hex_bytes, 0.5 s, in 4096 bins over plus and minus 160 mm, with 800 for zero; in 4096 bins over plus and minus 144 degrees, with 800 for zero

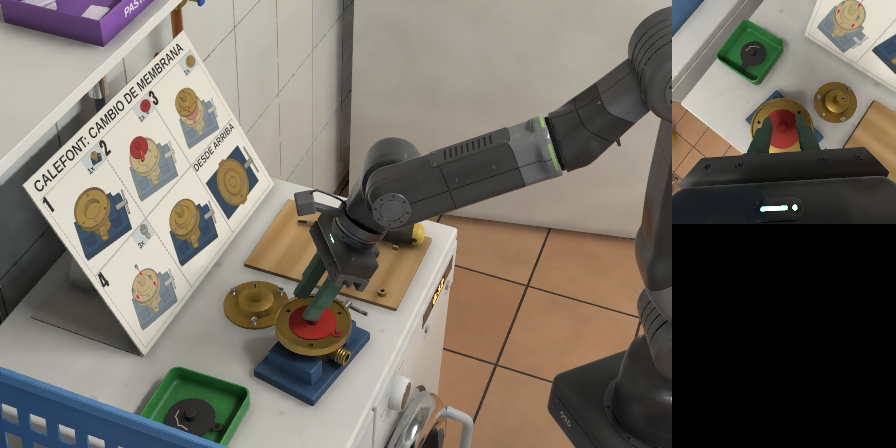R -23 1042 1030, -48 87 -16, -31 0 95, 34. Camera 1152, 1 66 75, 100 -1 0

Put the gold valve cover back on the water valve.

9B6C798BB8178027D8758
